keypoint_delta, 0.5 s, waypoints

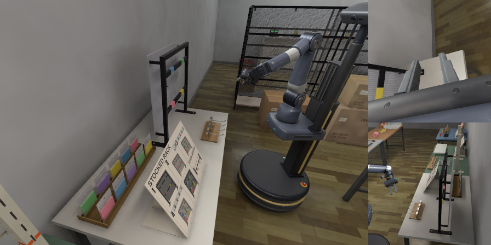R 397 406 1188, -23 56 80, 90 44 -5, 34. Base. Camera 749, 1 53 85, 100 -1 0

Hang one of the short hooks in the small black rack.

R452568455498531478462554429
